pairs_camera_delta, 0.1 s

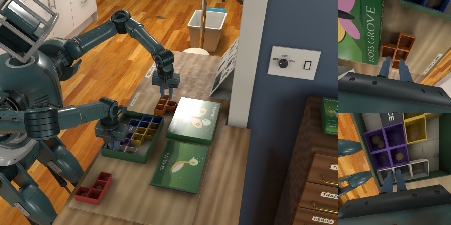R -206 135 1439, 2 72 69, 97 16 -19, 11. L -11 -74 1674, 3 69 72, -97 -16 19, 24. Base. Camera 992, 1 -81 -58

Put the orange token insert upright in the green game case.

R: position x=+0 y=-2 z=-2 grip=+8 | L: position x=+0 y=+2 z=+1
